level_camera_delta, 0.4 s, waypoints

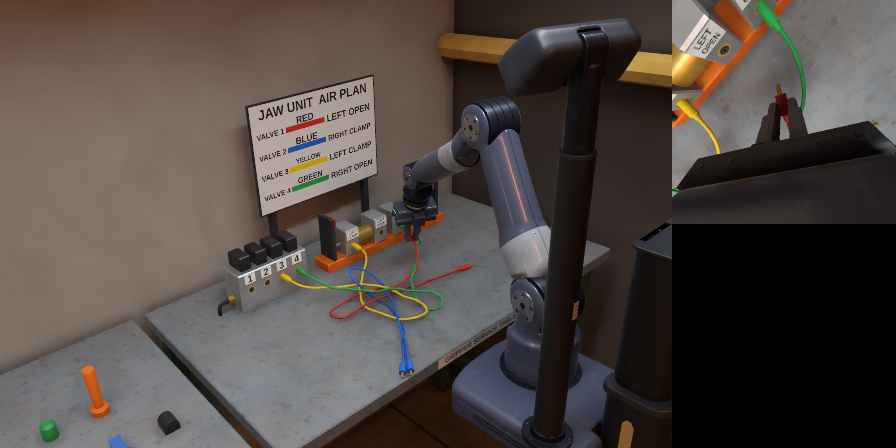R 157 784 1520, -7 95 31, 98 0 21, 14. Base. Camera 868, -3 43 90, 100 7 0

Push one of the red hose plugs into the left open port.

R470494512500466500486 B500500500
